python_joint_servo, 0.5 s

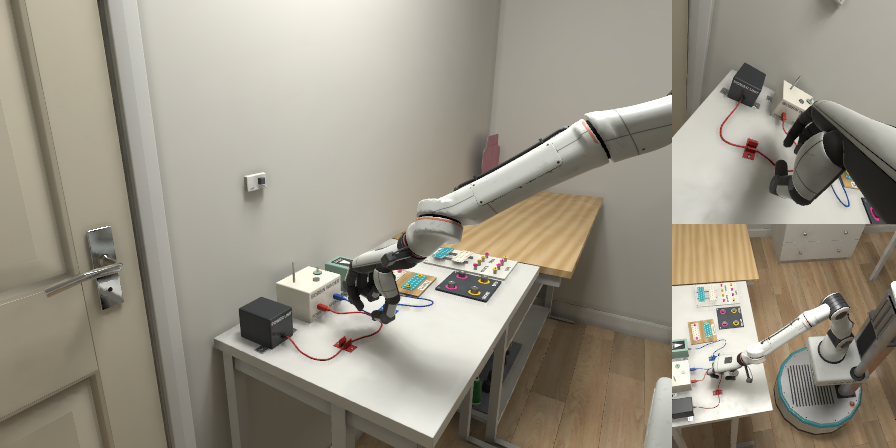R joints -18 17 106 -53 28 58, 703 155 64, 9 2 -100, 98 -18 9, 15, tips 24 41 155, 25 92 157, 9 62 105, -14 57 94, -31 56 85. Torso joints 351. Base. Camera 209 851 528, 62 -74 -28, -77 -64 -2
arm.servo_j([-0.306, 0.304, 1.852, -0.918, 0.485, 1.018])
arm.gripper.move(0.015)
arm.move_thumb(0.024, 0.041, 0.155)
arm.move_index(0.025, 0.092, 0.157)
arm.move_middle(0.009, 0.062, 0.105)
arm.move_ring(-0.014, 0.057, 0.094)
arm.move_little(-0.031, 0.056, 0.085)
torso.move(0.351)
base.move(0.000, 0.000, 0.000)

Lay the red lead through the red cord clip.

arm.servo_j([-0.252, -0.028, 2.220, -1.504, 0.319, 1.670])
arm.gripper.move(0.014)
arm.move_little(-0.030, 0.056, 0.085)
